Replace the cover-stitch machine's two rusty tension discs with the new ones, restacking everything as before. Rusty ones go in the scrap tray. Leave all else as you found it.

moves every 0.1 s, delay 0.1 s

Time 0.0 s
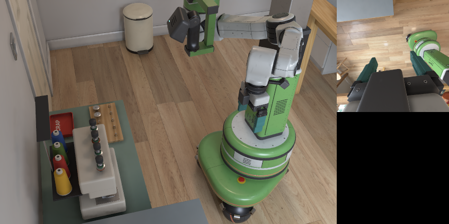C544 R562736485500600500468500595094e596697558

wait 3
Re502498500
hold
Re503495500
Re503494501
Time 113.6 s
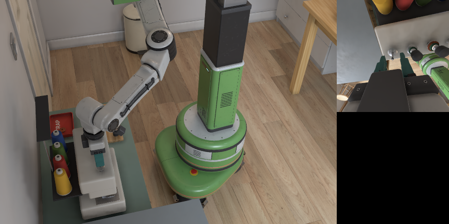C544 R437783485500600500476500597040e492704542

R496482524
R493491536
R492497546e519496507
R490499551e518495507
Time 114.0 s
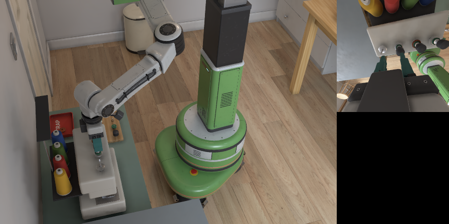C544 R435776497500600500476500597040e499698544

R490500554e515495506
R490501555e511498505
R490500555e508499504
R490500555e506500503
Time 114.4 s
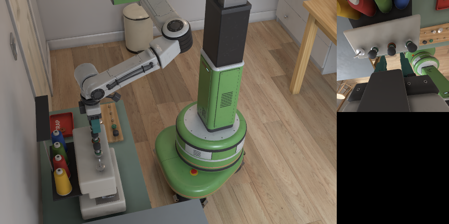C544 R431776520500600499476501597040e506696546

R490500554e502501501
R489501554e497503499
R489505554e494508498
R490510553e491511497
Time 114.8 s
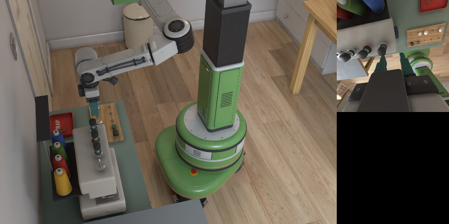C544 R427777543500600499476501597040e507697547

R491517551e487518497
R491523548e484523497
R491530545e482528498
R492535541e481531500
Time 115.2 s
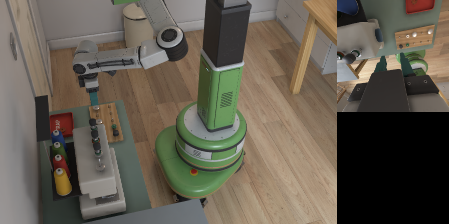C544 R423785565500600500476500597040e501704546

R493539537
R494543533
R495546529
R495546528
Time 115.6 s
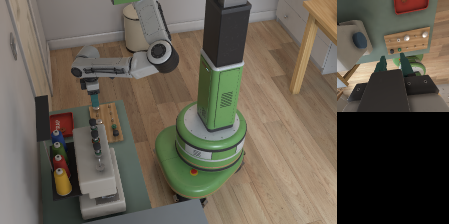C544 R420803580500600500476500597040e493718547

R495546528
R495546528
R495547527
R496546525
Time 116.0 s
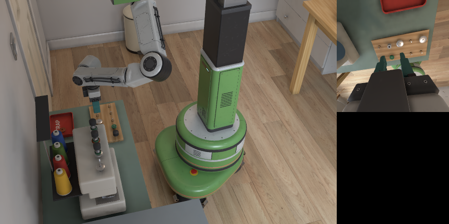C544 R418823592500600500476500597040e487734553

R497544518
R498539510
R499528504
R500517502
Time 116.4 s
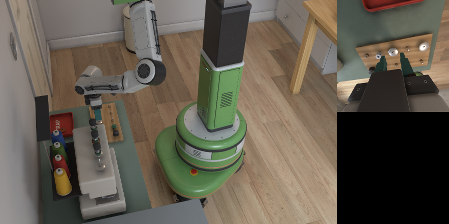C544 R417841598501600500476500597040e481745560

R500507500
hold
hold
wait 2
R500505500
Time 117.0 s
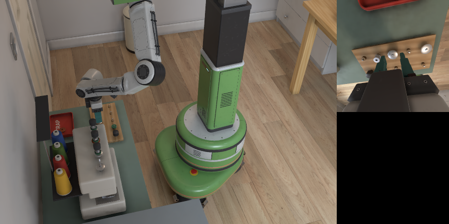C544 R417844598500600500476500597040e481747561

R501511499
R501514500
R500512500
R500507500
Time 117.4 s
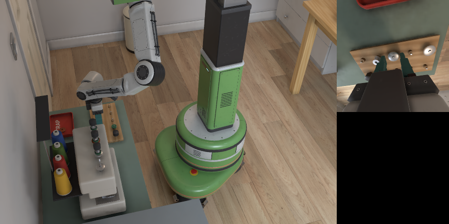C544 R417848598500600500476500597040e480748562

R500502500
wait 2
R500500500500500500494
hold
R500500500500500500494
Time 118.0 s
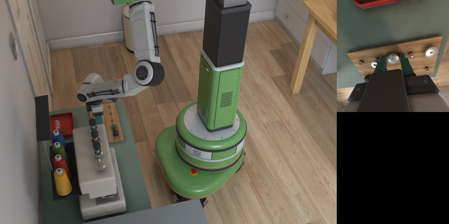C544 R417850598500600500476500597040e480749563

R500499500500500500494
hold
hold
R500500500500500500494
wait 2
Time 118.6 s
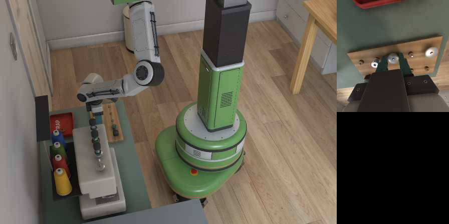C544 R417849598500600500476500597034e480749563

hold
R500500500500500500494
hold
R500500500500500500494
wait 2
R500494500
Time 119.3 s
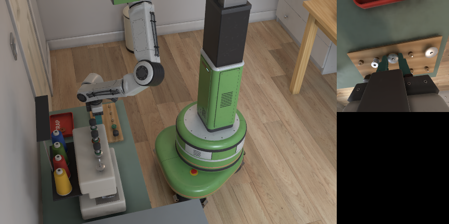C544 R417850598500600500476500597031e480749563

R500486500
R501474498
R501463496
R502454490
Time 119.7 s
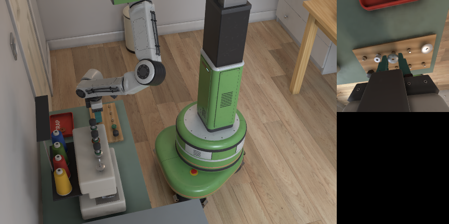C544 R417842598500600500476500597031e481747561

R503449483
R505450476
R506453471
R506454467
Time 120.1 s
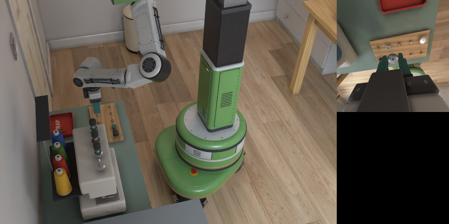C544 R419821590500600500476500597031e486735553

R506455466
R506456466
R506456465
R507456465
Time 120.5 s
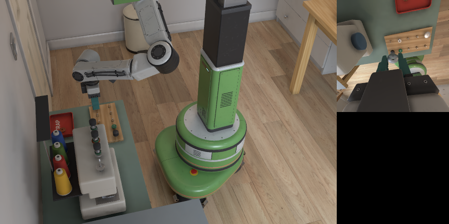C544 R421802575500600500476500597031e494719548

R507457464
R507460461
R508464457
R509470454
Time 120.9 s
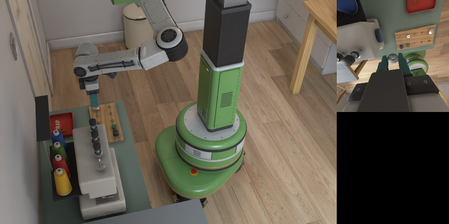C544 R424784559500600500476500597031e501704546

R509475451e512476502
R509481449e509482502
R510486447e507489502
R511493446e501494500
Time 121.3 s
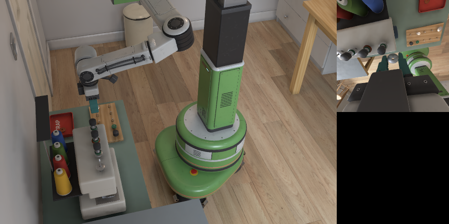C544 R428774538500600500476500597031e506694547

R510497445e499498499
R510499444e494501497
R510500445e491503496
R510500445e488503495
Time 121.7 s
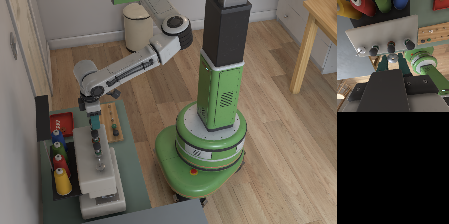C544 R432773514500600501476499597031e506693546

R510500446e485503494
R510501450e482505493
R508503457e482506494
R506510469e483509495
